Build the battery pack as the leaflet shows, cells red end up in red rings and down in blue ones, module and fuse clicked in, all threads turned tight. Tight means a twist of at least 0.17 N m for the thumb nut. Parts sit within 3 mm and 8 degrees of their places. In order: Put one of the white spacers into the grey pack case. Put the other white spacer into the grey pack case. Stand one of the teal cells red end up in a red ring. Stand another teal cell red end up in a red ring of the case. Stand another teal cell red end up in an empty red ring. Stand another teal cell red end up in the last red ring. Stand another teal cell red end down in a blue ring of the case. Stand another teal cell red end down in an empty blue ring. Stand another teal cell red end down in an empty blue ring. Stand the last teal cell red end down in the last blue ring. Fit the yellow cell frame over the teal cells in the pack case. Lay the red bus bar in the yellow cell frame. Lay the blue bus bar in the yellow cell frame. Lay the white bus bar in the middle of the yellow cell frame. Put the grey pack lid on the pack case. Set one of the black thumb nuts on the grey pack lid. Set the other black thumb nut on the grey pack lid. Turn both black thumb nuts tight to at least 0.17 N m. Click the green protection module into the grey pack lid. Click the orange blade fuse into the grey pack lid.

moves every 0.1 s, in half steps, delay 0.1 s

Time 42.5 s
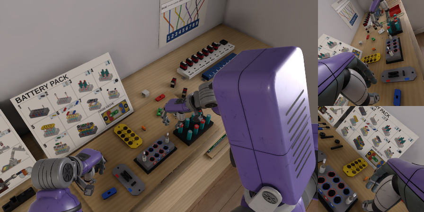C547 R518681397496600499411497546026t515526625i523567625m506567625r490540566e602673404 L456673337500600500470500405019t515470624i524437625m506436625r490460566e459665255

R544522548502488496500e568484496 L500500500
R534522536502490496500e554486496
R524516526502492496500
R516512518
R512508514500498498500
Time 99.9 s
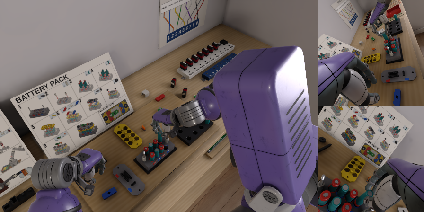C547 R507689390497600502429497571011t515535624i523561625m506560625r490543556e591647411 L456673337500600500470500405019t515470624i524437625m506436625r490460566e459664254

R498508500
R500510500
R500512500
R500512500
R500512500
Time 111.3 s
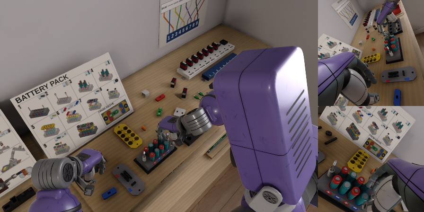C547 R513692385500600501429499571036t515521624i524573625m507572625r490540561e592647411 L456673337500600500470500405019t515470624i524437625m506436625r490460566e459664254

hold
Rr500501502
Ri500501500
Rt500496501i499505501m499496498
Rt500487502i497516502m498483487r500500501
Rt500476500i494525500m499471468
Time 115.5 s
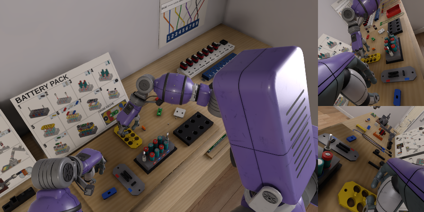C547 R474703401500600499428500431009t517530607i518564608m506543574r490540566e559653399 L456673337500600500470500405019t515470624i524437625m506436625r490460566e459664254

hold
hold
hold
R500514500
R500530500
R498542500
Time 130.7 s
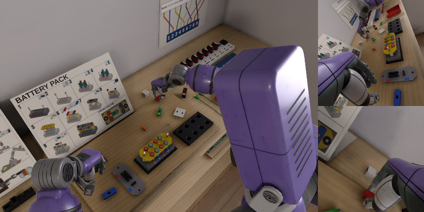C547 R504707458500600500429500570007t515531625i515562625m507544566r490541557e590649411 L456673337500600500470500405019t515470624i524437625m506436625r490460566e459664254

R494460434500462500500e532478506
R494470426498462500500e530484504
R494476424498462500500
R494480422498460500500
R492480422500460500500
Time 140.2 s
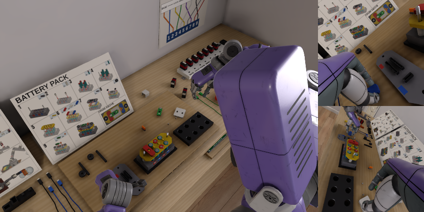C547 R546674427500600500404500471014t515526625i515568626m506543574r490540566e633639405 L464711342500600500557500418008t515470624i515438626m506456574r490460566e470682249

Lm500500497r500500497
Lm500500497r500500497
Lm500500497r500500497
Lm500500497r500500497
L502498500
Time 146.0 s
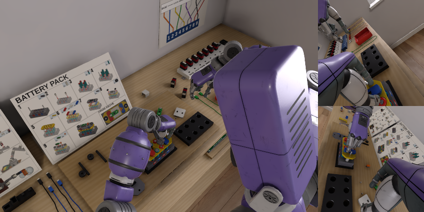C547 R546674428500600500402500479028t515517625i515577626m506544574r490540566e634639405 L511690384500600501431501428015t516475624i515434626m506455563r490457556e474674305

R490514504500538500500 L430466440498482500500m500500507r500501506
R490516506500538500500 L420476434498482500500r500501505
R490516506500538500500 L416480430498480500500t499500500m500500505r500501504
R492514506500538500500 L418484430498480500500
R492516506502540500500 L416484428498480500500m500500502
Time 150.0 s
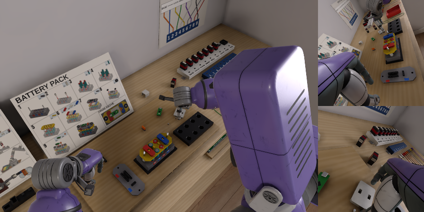C547 R531710437500600500534500594041t515508625i514585626m506544574r490540566e598653411 L456673337500600500470500405014t515474624i515433626m507457574r490460566e459664254

Rt500504500
Rt500503500
Rt500503500i500497500
Rt500503500
Rt501503500i501496500
Rt501503500i501496500
R500502500t500504500i500495500
Rt500500499i500499500
Rt500504499i501494499m500500499
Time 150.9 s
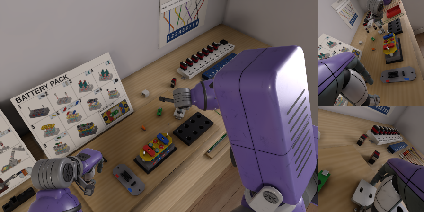C547 R531711437500600500534500594031t515515625i515580626m506544574r490540566e598653411 L456673337500600500470500405014t515474624i515433626m507457574r490460566e459664254

Rt500509499i501490499m500500497r500500497
Rt500511499i501488498
R500498498t501511499m500500497r500500497
R498486496500496500500t501512498i501487498m500500497r500500497
R496470492500490500500m500500497
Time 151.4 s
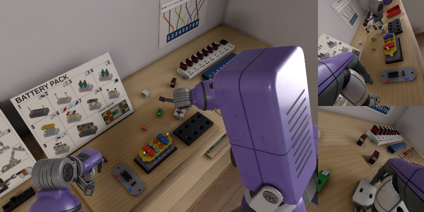C547 R531710437500600500534500594030t515516624i515578625m506544570r490540562e598653411 L456673337500600500470500405014t515474624i515433626m507457574r490460566e459664254

R486454476500478500500m500500497r500500497
R476444454500466500500m500500497r500501497e506472504
R466446438500460500500e498472504
R464454432500460500500m500500497r500501498e490482502
R462460428498460500500e486482502
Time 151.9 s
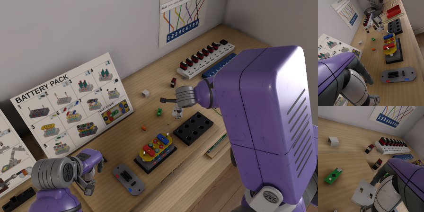C547 R527699428500600500512500599030t515516624i515578625m506544566r490541558e599648412 L456673337500600500470500405014t515474624i515433626m507457574r490460566e459664254

R462460426498460500500
R462462426500460500500m500501498r500501499
R460462426500460500500
R460462426498460500500
R460462426498460500500
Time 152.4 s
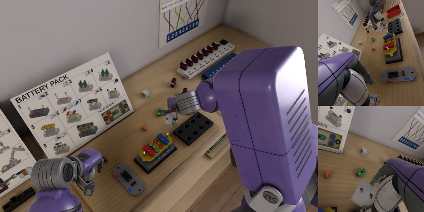C547 R516688407500600500473500596030t515516624i515578625m506545563r490542556e592644412 L456673337500600500470500405014t515474624i515433626m507457574r490460566e459664254

R462462426500460500500e468478498
R462466426500460500500
R464478428500462500500
R466496434498466500500
R474520452498470500500
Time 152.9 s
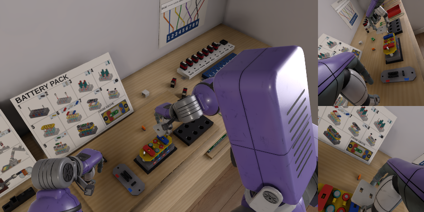C547 R507680388500600501441500581030t515516624i515578625m506545562r490543556e583641410 L456673337500600500470500405014t515474624i515433626m507457574r490460566e459664254

R486540472498474500500
R494540490500484500500
R500530498
R500520500e502504500
R500518500
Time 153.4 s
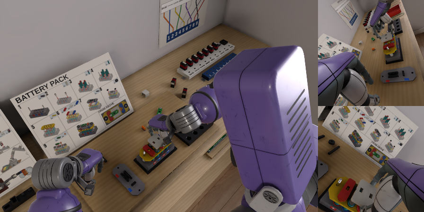C547 R504688382500600500429500571030t515516624i515578625m506545562r490543556e582645410 L456673337500600500470500405014t515474624i515433626m507457574r490460566e459664254

hold
hold
hold
R500500500
R500504502496498504500
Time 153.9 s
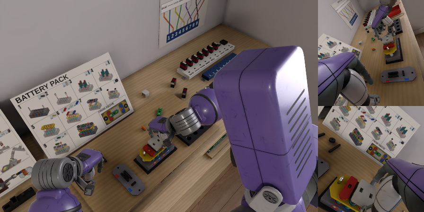C547 R504690382500600500429500571030t515516624i515578625m506545562r490543556e582645410 L456673337500600500470500405014t515474624i515433626m507457574r490460566e459664254

R500508504494498506500
R502510502
R500510500
R500510500
R500508500
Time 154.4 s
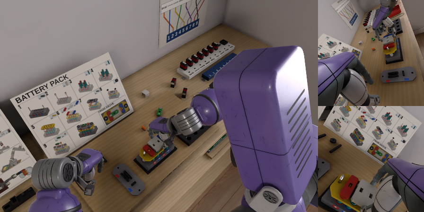C547 R504692383498600497429500570030t515516624i515578625m506545562r490543556e585647410 L456673337500600500470500405014t515474624i515433626m507457574r490460566e459664254

R500506500
R500504500t501509499i501491499
Rt500503500i500497500
R500502500t500499500i500501500
Rt500499500i500501500
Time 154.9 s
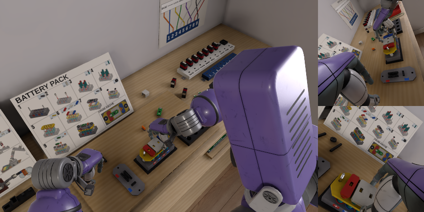C547 R504693383498600498429500570031t515515624i515579625m506545562r490543556e585648410 L456673337500600500470500405014t515474624i515433626m507457574r490460566e459664254

Rt500498500i500502500
Rt500498500i500502500
Rt500496500i500504500
Ri500503500m500499503r500499503
Rm500499506r500499505
Rr500498506
Rm500500506r500499505 Lt500504501i499494501
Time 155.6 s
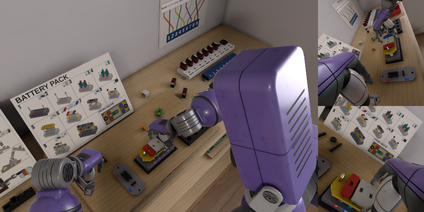C547 R504694383498600497429500570038t515510624i515584625m506544567r490541560e585648410 L456673337500600500470500405014t515474624i515433626m507457574r490460566e459664254

Rm500500506r500499504 Lt500516502i499482501
Rr500500503 Lt500529501i499470500
Rm500500503 Lt500532498i500471497
Lt500523496i501481496
Lt500511497
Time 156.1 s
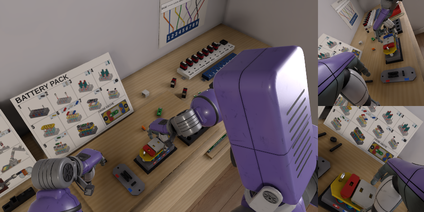C547 R504694383498600497429500570039t515510624i515584625m506543574r490540566e585648410 L456673337500600500470500405061t515505625i514401626m507456574r490460566e459664254

hold
hold
hold
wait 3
R500486502500496500500 L508510506500504500500t500491501i500503500
R504470506500490500500 L516522512500510500500t500485502i500509501
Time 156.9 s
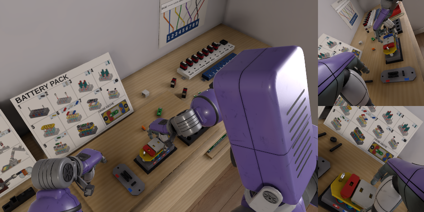C547 R504693382498600497429500570039t515510624i515584625m506543574r490540566e585648410 L456674337500600500470500405069t515511623i515398625m507456574r490460566e459664254

R520458520500480500500 L530542524500520500500t500485498i500510500
R538454536500468498500 L540560536500528502500t500487492
R552460552500462498500 L550572544500534502500t501488484i500502497
R558470560500460500500e614478500 L554576546500536500500t501490486i500505490
R558482560500460500500e608484492 L550570542500534500500t501490490i501511482
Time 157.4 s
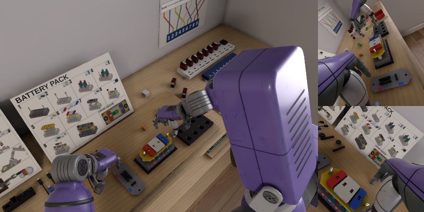C547 R514683393499600497412501547039t515510624i515584625m506543574r490540566e605642412 L467689347500600500447500415036t516486610i515413623m507456574r490460566e462673263

R558484560502460500500e594488484 L544566538500532500500i501510484
R560484560502458498500 L536554532500526500500i501509492
R560484560500460500500 L528540524500518500500i499499501
R560484562500460500500 L520528516500512500500t500495500i500501500m500500499r500500499
R560482562502460500500 L512516510502508500500t500498500i501505499m499500500r500500501
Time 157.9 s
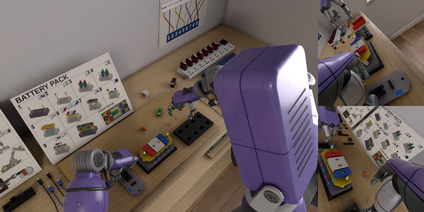C547 R527679407500600498401500517039t515510624i515584625m506543574r490540566e623640409 L475702354500600499431499428024t516479606i516424609m507456574r490460566e465677270

R560484560502458500500 Lt500498500i500502498r500500501
R560484560502458500500 Li500504499
R556486556502462500500 Lt500501500i500502499r500500499
R550488550500464500500 L500500500t500501500i500502500r500500499
R540490540500472500500 Lt500499500i500502500m501500500
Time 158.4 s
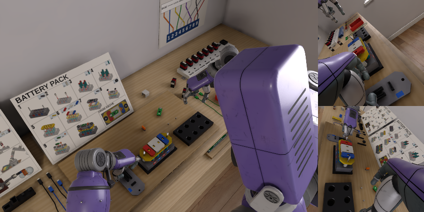C547 R543674424499600499402499479039t515510624i515584625m506543574r490540566e633639405 L476703355500600500429500429020t516477606i517429607m506456574r490460566e466679271

R526494526502482498500 Lt501495499i501505499m501500497r500500498
R512496512502492498500 Lt500499500i500501500m501500500r500500501
Li500498501m500500501r500500501
Lt500502501
Li500499500
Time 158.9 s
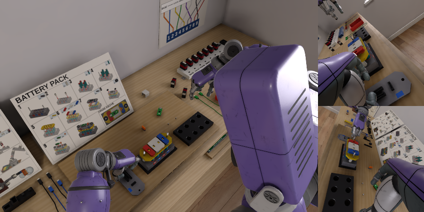C547 R547673427500600500404500471039t515510624i515584625m506543574r490540566e633639405 L476703355500600500429500429017t516476606i517430608m507457574r490460566e466679271

L500502500
L500514500
L500530500
L500542500
L500544500
L500536500
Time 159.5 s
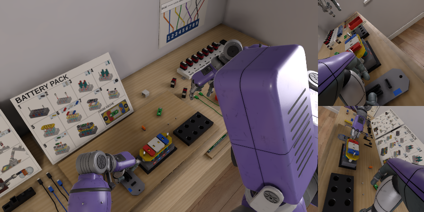C547 R547673427500600500404500471039t515510624i515584625m506543574r490540566e633639405 L476710355500600500429500429018t517476607i517430607m506456574r490460566e467681270

L500524500t500497500i500502500
L500514500t500495500i500505501
hold
Lt501497500i501505500
L500502500i501505500
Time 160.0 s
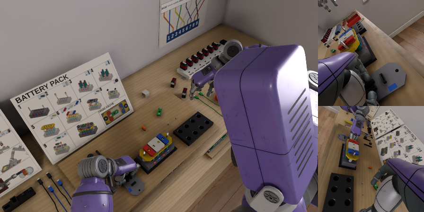C547 R547673427500600500404500471039t515510624i515584625m506543574r490540566e633639405 L476714355500600500429500429012t517472607i517434608m506456574r490460566e468683270

Lt501499500i501505500
Lt500502500i500501500
Lt500499499i500502499m500500499r500500499
Lt500495498i500504498m500500497r500500497
Lt500493497i501505497
Lm500500497r500500497
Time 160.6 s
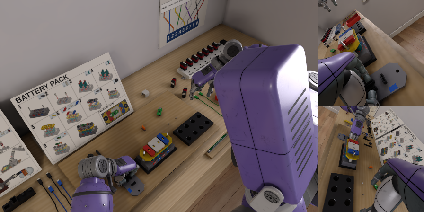C547 R547673427500600500404500471039t515510624i515584625m506543574r490540566e633639405 L476714355500600500429500429009t518471606i518438607m506456572r490460564e468683270

L500500500t500493497i501507497m500500497r500500497
Lm500500497
L500498500m500500497r500500497
L500486500i501508497m500500497
L500470500m500500497r500499497
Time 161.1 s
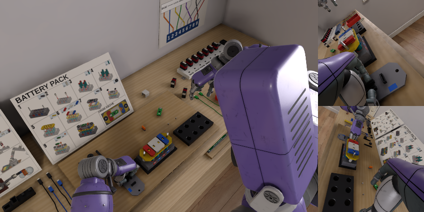C547 R547673427500600500404500471039t515510624i515584625m506543574r490540566e633639405 L476714355500600500429500429008t518470606i518437608m506456568r490460560e468682270

L500454500500492500500
L500446500500482500500m500500497r500499498
L500446502500472500500
L502452502500466500500
L506456506500462498500m500499499r500499499
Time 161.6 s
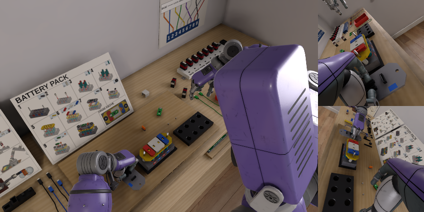C547 R547673427500600500404500471039t515510624i515584625m506543574r490540566e633639405 L476702355500600500440500420008t518470606i518437608m507456564r490458557e466679269

L510456508500460500500
L514458512500460500500
L516462516500462500500
L520466522500462500500
L524470524500460500500
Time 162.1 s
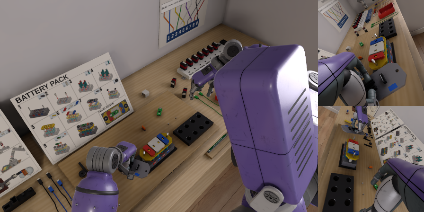C547 R547673427500600500404500471039t515510624i515584625m506543574r490540566e633639405 L479691358500600500472500404008t518470606i518437608m506455563r490457556e465677271

L528476526500460500500
L530480528500460500500
L532484530500462500500
L532488530500462500500
L532490532500462500500
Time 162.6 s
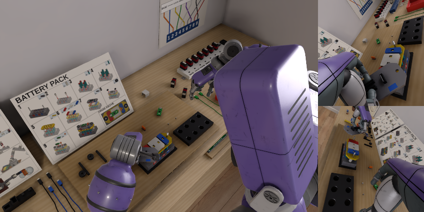C547 R547673427500600500404500471039t515510624i515584625m506543574r490540566e633639405 L487686365500600500507500400008t518470606i518437608m506455563r490457556e467677283

L532488532500460500500
L532490532500460500500
L532492532500460500500e520492564
Re502496500 L534494532500462500500e514478560
L534496532500462500500e508462556
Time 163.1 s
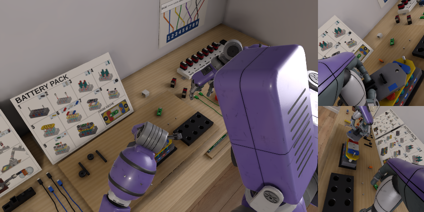C547 R547674427500600500404500471039t515510624i515584625m506543574r490540566e633639405 L495683374500600500542500409008t518470606i518437608m506455563r490457556e471675299

L530502530500462500500e506456550
L526514526500462500500e508460544
L520520520500468500500e508470532
L512524510502476500500e504478518
L504522502502488500500e496486504
